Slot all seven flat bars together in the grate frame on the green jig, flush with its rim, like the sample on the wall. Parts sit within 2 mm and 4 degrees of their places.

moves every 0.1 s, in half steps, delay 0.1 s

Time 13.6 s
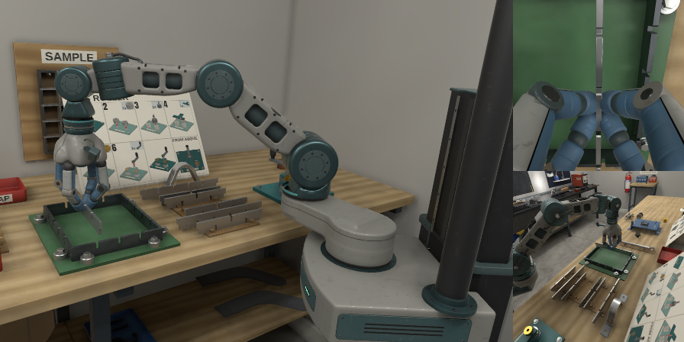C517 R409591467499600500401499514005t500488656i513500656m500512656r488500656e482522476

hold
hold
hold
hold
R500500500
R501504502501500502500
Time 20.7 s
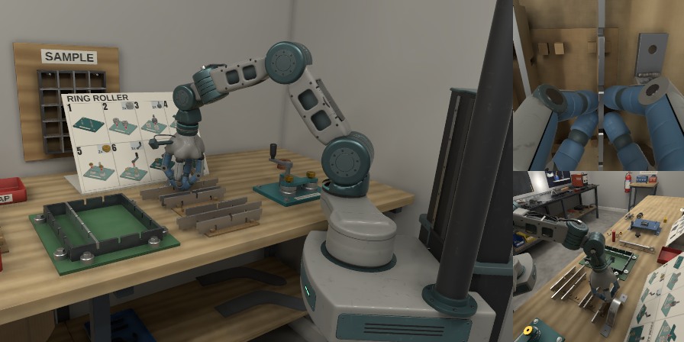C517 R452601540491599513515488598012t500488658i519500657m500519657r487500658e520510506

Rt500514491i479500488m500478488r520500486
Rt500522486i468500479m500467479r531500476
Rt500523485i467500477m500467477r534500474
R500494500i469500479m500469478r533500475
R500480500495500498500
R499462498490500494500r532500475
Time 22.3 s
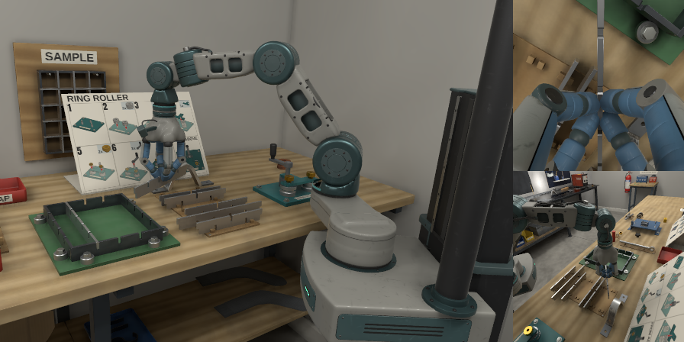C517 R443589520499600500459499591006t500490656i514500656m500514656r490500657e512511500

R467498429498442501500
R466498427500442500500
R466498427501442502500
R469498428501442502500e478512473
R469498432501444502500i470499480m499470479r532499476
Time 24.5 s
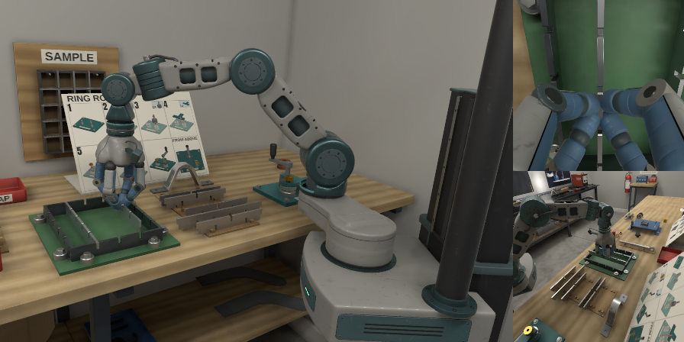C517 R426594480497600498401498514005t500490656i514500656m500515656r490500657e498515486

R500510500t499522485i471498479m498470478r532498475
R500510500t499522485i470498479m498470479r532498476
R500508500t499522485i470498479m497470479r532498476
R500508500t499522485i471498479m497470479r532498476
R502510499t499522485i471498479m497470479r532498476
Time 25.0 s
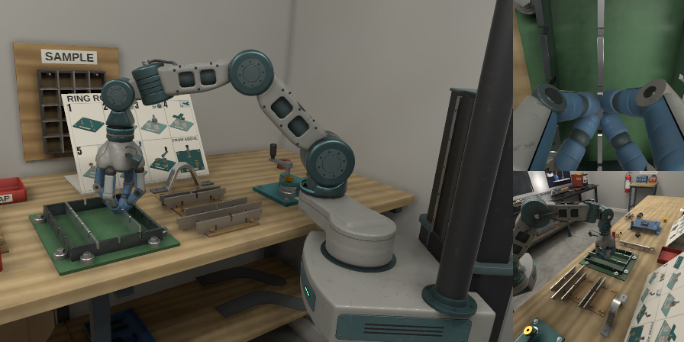C517 R426597481497600498401498514005t500490656i514500656m500514656r490500657e498516486

R502512499t499522485i471498480m497470479r532498476
R500510500t499522485i471498480m497470479r532498476
R500508500t499522485i471498480m497470479r532498476
R500508500t499522485i471498480m497470479r532498476
R500508500t499522485i471498480m497470479r532498476
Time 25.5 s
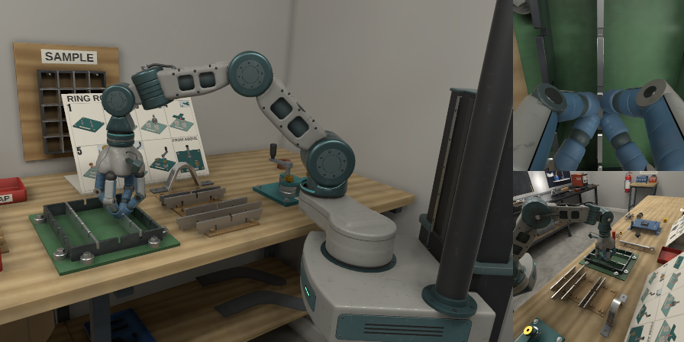C517 R426600481497600498401498514005t500490656i514500655m500514656r490500657e497517486

Rt499522485i471498480m497470479r532498476
Rt499522485i471498480m497471479r532498476
Rt499522485i471498480m497471479r532498476
Rt499522485i471498480m497471479r532498476
R500502500t499517490i478498486m498477486r525498483
R500500500t500506497i492499496m499492496r509499495
Rt500499500i501500500m500501500r499500500
Rt500497500i503500500m500503500r497500500
R500496500t500496500i504500500m500504500r496500500
R500482500
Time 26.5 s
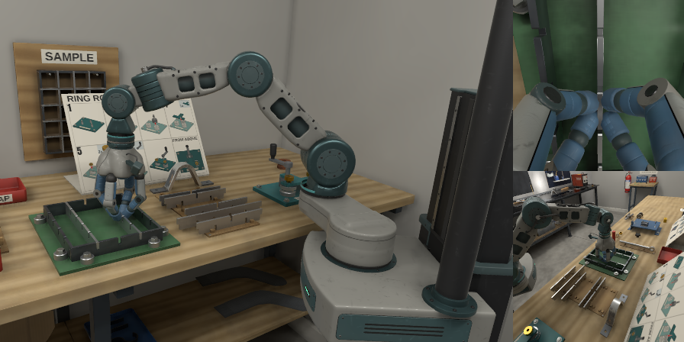C517 R426601481497600498401497514010t500488657i517500656m500517656r487500657e497517486

R502466499
R514460501502508499500i499500499m500500499
R527464503502520499500t500497500i498500500m500498500r496500500
R546476504500536500500t500496500i499500501m500499501e542482506
R563490506499550498500m500500501
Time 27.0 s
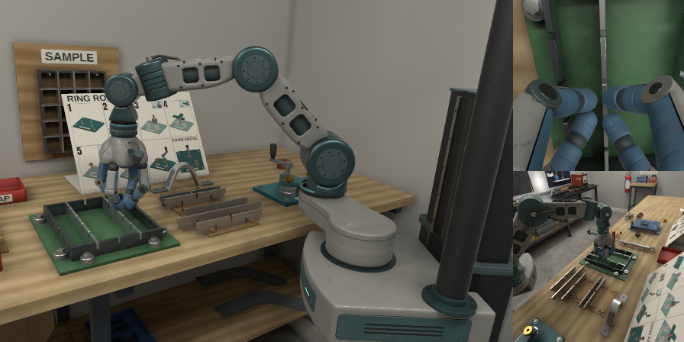C517 R429593481497600499402498521015t500484657i519500656m500519656r484500657e501513486

R571498508499556498500i501500501m500501501
R572500506499556498500t500499501i501500501
R572500506499556498500
R573500507499556498500
R571500508499556498500
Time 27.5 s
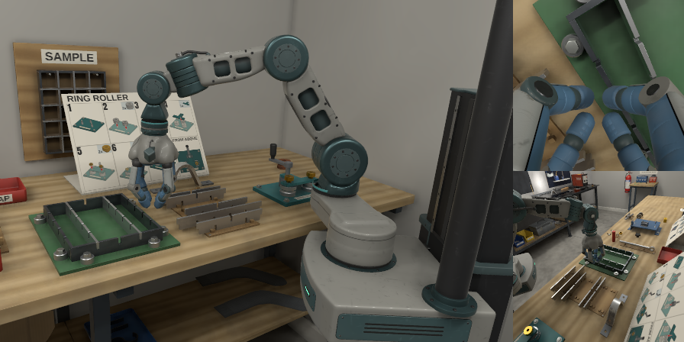C517 R447592483497600500424498565019t500480657i519500657m500519657r481500657e517507488

R571498508498556497500
R573498507498556497500
R570500507499556498500
R570500507501556497500
R570500507500554496500
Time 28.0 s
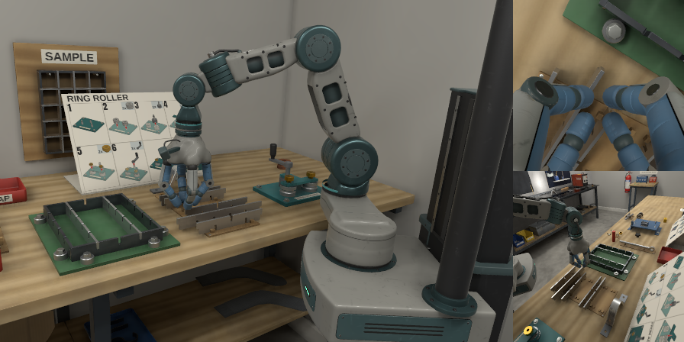C517 R466592485498600500466499594019t500480658i519500657m500519657r481500657e534501490

R567500506499554498500
R563500506499550498500
R557502507499536498500
R551506506499520498500
R543510503499508498500
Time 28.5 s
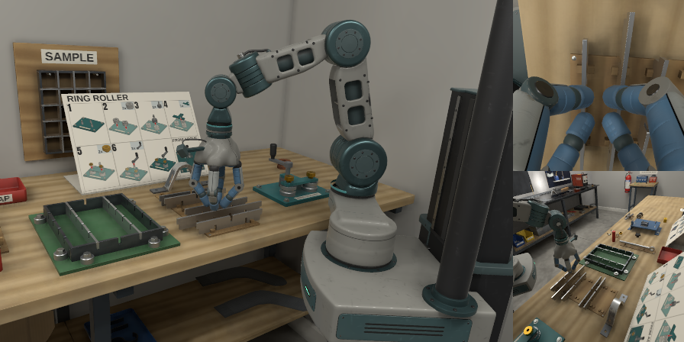C517 R483593487499600500510500599019t500480658i519500657m500519657r481500657e549498490

R534510504
R519506501
R507502501500500500500
R500500500
hold
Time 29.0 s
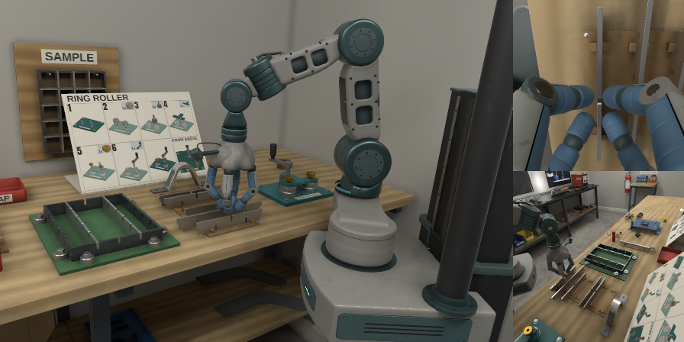C517 R491594487500600500514500599019t500480658i519500657m500519657r481500657e555497490

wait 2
R504508503
R507516505e503506496
R507520505
R504520503
R498520501
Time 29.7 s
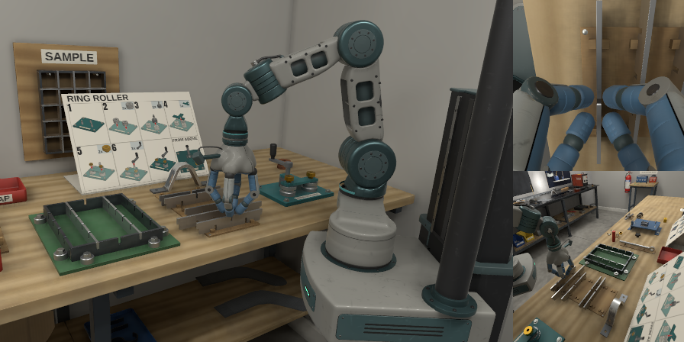C517 R492597488500600500514500599019t500480658i519500657m500519657r481500657e555498490

R500520500
R500516500
R500512500
hold
hold
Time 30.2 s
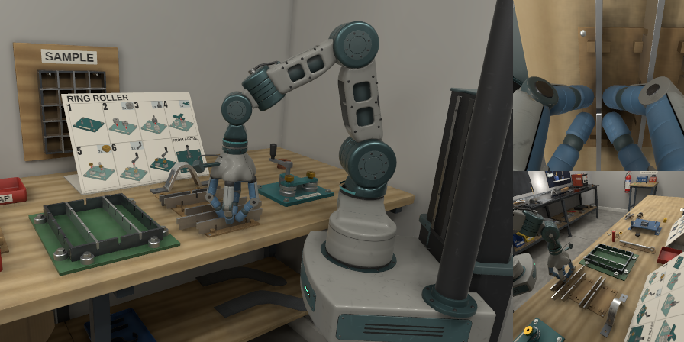C517 R491601488500600500514500599019t500480658i519500657m500519657r481500657e552498490

hold
Rt500505500i495500500m500496500r504500500
R500502500
Rt500506500i495500500r504500500
Rt500506500i495500500m500496501r504500501
Rt500501499i499500499m500500501r501500500
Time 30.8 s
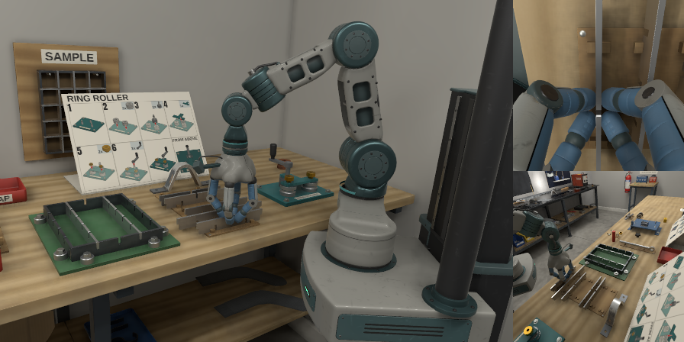C517 R491602488500600500514500599012t500485658i516500658m500516657r484500657e552498490

Rt500509495i486500492m500487493r513500493
Rt500518488i473500482m500474482r526500483
Rt500524484i465500474m500466474r533500475
R500488500t500522485m500468476
R500472500t500521486i467500476m500469477r531500477
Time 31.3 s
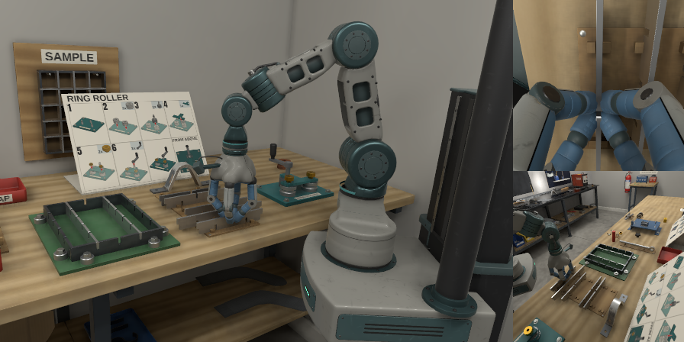C517 R492602488500600500514500599005t500488656i513500656m500513656r488500656e552498490

R494452497
R484432493
R460440481
R427468468
R403492458
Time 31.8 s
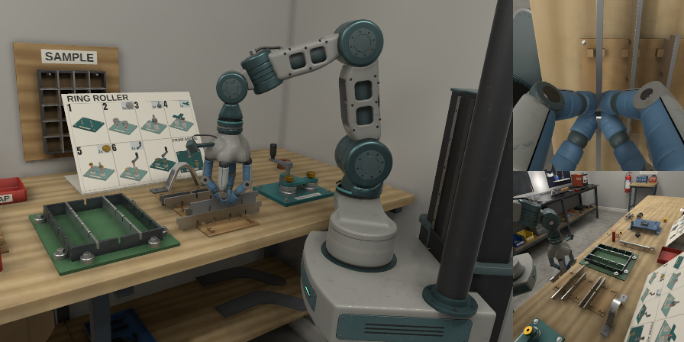C517 R486589486499600500514500599005t500488656i513500656m500513656r488500656e554497490

R397500455
R398500454
R398500454e403528479
R398500454501500502500e408532476
R399500455
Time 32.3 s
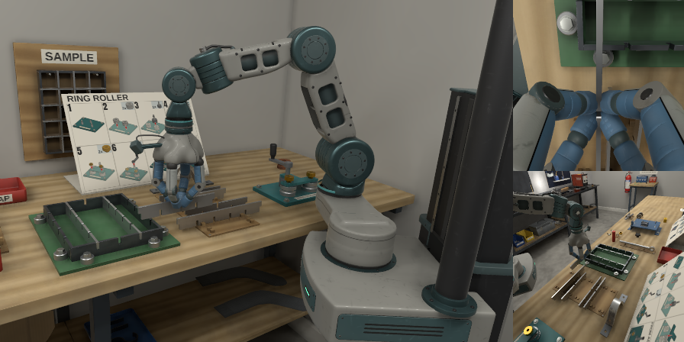C517 R459589474501600500514500599005t500488656i513500656m500513656r488500656e529502486

R399500455501500502500
R402500456
R414502461501500502500
R430506468
R448510476
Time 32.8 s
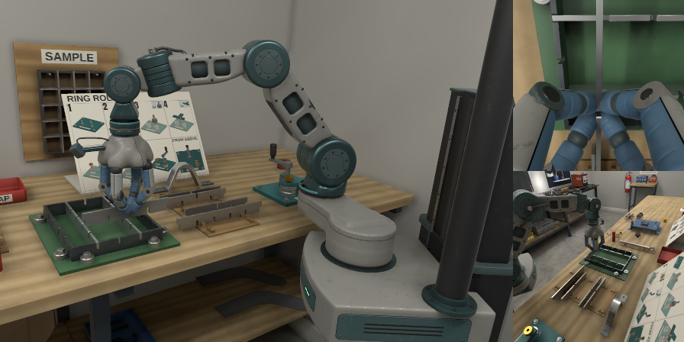C517 R436589463501600501514499599005t500488656i513500656m500513656r488500656e504511479

R466514485
R482510492
R494504497
hold
hold
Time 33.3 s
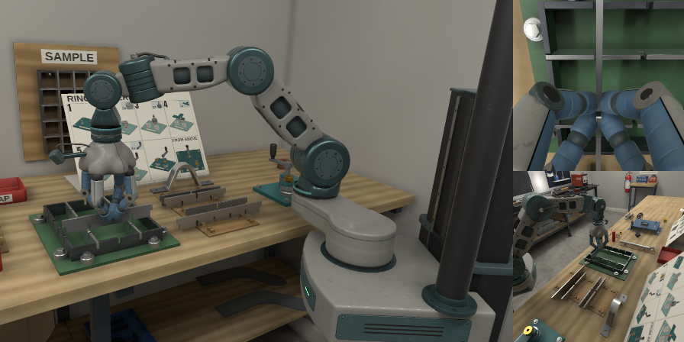C517 R427592459500600501514499599005t500488656i513500656m500513656r488500656e496514475

hold
R500502500
R502506499499498503500
R502508499
R502508499
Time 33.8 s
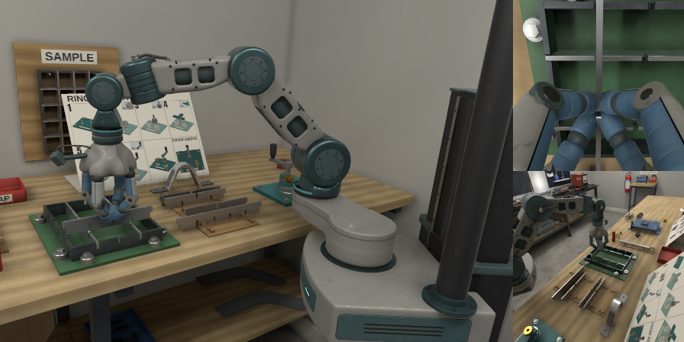C517 R428593459499600501514499599005t500488656i513500656m500513656r488500656e497514475

R500510500
R500512500
R500510500t500520487m501469476
R502510499e501512502
R500510500e501510502
